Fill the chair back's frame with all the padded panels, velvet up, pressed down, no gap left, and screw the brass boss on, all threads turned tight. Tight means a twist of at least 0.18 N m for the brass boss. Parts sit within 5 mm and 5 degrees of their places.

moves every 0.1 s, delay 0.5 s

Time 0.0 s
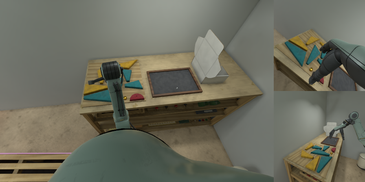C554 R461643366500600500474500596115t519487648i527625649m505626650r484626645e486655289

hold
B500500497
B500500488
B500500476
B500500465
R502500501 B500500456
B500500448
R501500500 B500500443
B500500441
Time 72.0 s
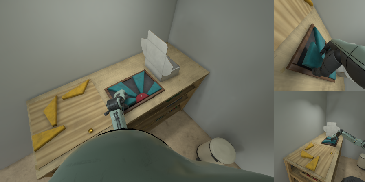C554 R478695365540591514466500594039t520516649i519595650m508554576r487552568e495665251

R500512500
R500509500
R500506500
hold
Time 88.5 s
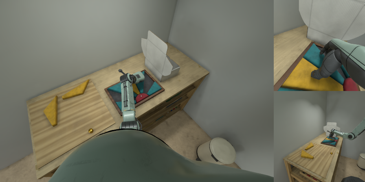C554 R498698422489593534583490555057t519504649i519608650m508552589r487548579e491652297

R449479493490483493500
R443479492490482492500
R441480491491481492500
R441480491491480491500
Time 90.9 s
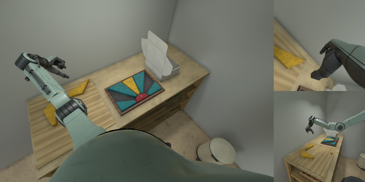C554 R372647398543587525448501585059t519503649i519609650m508552589r487548579e430614304

hold
hold
hold
R501503500
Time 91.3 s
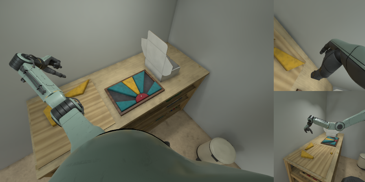C554 R370646398542587526446500584059t519503649i519609650m508552589r487548579e429613304

R500508500e501510499
R500513500e500516500
R500518500e500520500
R500521501e500522499
R500526500e501524499
R500528500e501524499
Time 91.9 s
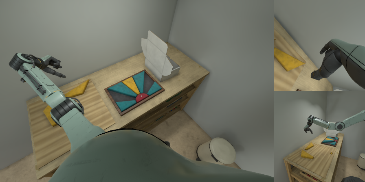C554 R370647398542587526446500584059t519503649i519609650m508552589r487548579e429614304

R500526500e501524499
R500522500e501523499
R500520500e500523499
R500522500e501523499
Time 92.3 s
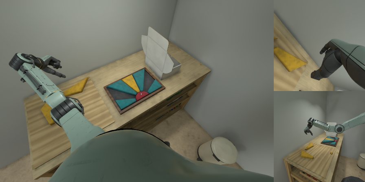C554 R370646398542587526446500584059t519503649i519609650m508552589r487548579e429615304

R500522500e500523499
R500521500e500522500
R500522500e500523499
R500523500e501523499
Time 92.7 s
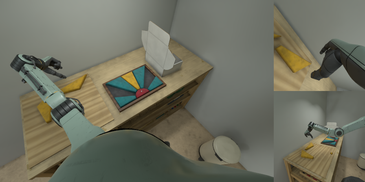C554 R370648398542587526446500584059t519503649i519609650m508552589r487548579e429614304

R500523500e501523499
R500521500e500522500
R500520500e500522500
R500521500e500523500
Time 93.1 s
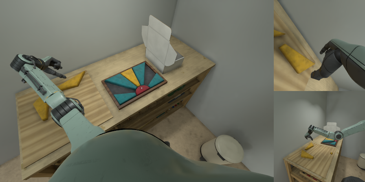C554 R370647398542587526446500584059t519503649i519609650m508552589r487548579e429615304

R500521500e500523500
R500517500e500521500
R500510500e500515500
R500505500
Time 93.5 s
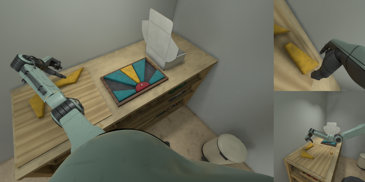C554 R370647398542587526446500584059t519503649i519609650m508552589r487548579e429614304

hold
hold
hold
hold
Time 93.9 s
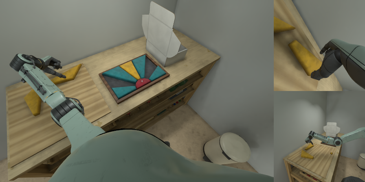C554 R370646398542587526446500584059t519503649i519609650m508552589r487548579e429613304

hold
R501505500501499500500
R501511500
R501514500
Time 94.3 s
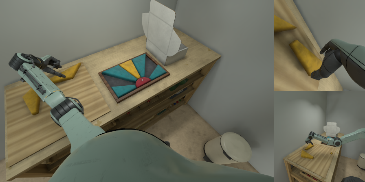C554 R370646398542587526446500584059t519503649i519609650m508552589r487548579e429613304

R500513500
R500513499
R500511499t500501500i500498500
R500508500t500505500i500494500
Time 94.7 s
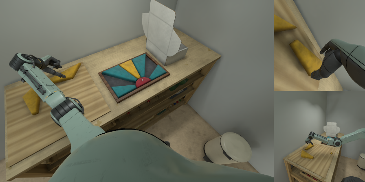C554 R370648398542587527446500584059t519503649i519609650m508552589r487548579e430615304

R500504501
R500502500t500504500i500494500
Rt500504500i500494500
Rt500504500i500499500
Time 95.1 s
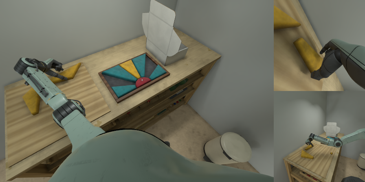C554 R370653398542587527446500584059t519503649i519609650m508552589r487548579e430616303

Rt500502500i500497500
Rt501507500i501492500m500500498r500500498
Rt501512500i502486500m500500496r500500496
R501498500
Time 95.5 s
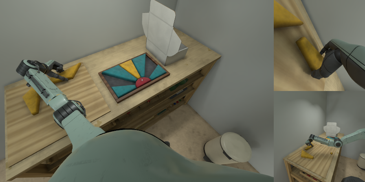C554 R370655398542587527446500584051t519508649i519603650m508552589r487548579e430616303

R501492500t500514499i501486499m500500496r500500496
R500485501m500500496r500500497
R500477501m500500496r500500497
R503473502m500500496r500501497
R509477506500499500500
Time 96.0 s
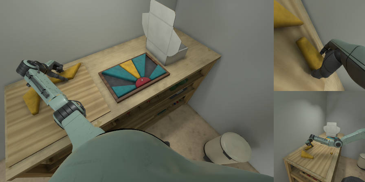C554 R370655398542587527445500584049t520509649i520600650m508552586r487548576e430616303

R516485513500498500500m500500496r500501497
R527493521499496499500
R536498527499495500500m500501497r500501497
R545501531500494500500
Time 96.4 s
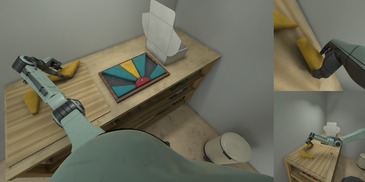C554 R371646398542587528445499584048t519509648i520600650m508552581r487549572e430614304

R551500533500493500500
R554500532500493500500t501514500m500501499r500501499
R556499530500493500500
R557500526500493500500
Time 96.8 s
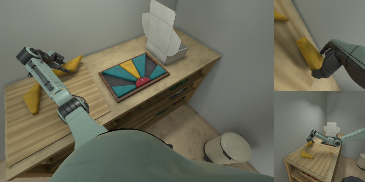C554 R384642408540587530440500580049t519509648i520600650m508553576r487550568e436617309

R558499524501493500500
R559500521500493500500
R561500518500492500500
R562500515500492500500
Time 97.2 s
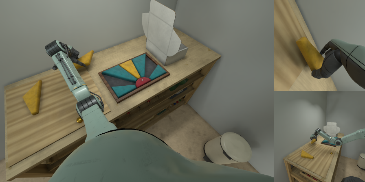C554 R405642421537587534432500573049t519509649i520600650m508554575r487551567e451623315

R562500512500492500500
R563500507500492500500
R563500503499493500500
R563499501499493500500
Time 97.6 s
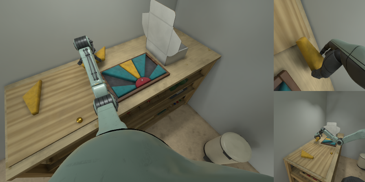C554 R435642431532587539423500564049t520509649i520600650m508554575r487551567e467627320

R563500498500493500500
R563501494500493500500
R563500491499492500500
R562499488499492500500
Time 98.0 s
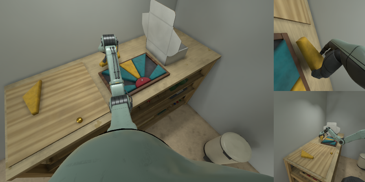C554 R459642434527587542416500555049t520509649i520600650m508554575r487551567e484630322

R561499485500493500500
R559500482500494499500
R556501481499494499500
R547503483499495500500
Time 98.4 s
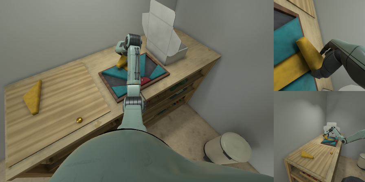C554 R487642432522587545410499544049t520509649i520600650m508554575r487551567e500632321

R537505486499496500500
R524507490
R513506495499499500500
R505504497
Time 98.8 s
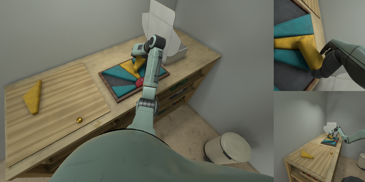C554 R513642424517586548406500534049t520509649i520600650m508554575r487551567e515633318

R503502499500500499500
R501501499500500499500
hold
hold
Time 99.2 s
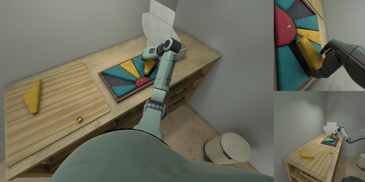C554 R525645420514587548405499530049t520509649i520600650m508554575r487551567e521633316

R500499500
hold
hold
R499503501
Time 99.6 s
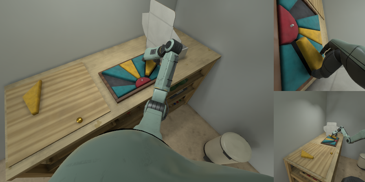C554 R525645419515587548405500530049t520509649i520600650m508554575r487551567e522633316

R498506501500499500500
R499508500
R500507500
R500506500
R500504500
hold
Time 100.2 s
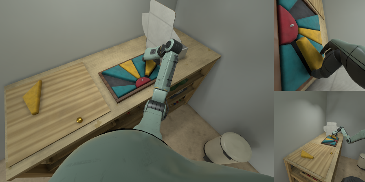C554 R525646420515587548404500529049t520509649i520600650m508554575r487551567e521633316

Rt501511500i501490500
Rt500504500i500497500
Rt500499500i500501500
hold
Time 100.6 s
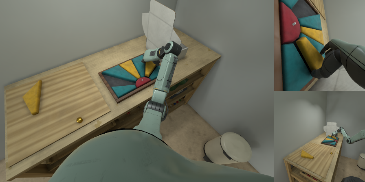C554 R525649420515587548404500529049t520509649i520600650m508554575r487551567e521634315

Rt500499500
Rt500499500i500501500
Rt500497500i500503500
Rt500495500i500507500m500499506r500498505
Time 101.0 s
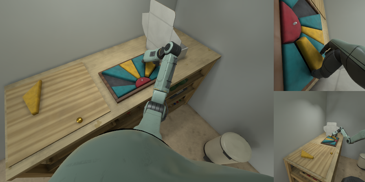C554 R525649420515587548404500529050t520508649i520601650m508554575r487551567e521634315

Rt500498500m500499507r500497507
Ri500503500m500500507r500498509
R499499500m500500507r500499507
R497493501500500501500m500500506r500500505
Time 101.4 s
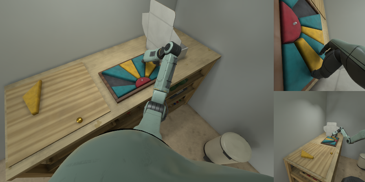C554 R525649420515587548404500529053t520507649i520602650m508554575r487551567e521634315

R493487503500500502500m500499505
R484491507501500504500
R475498511502500506500r500500501
R473503512502500506500m500500501
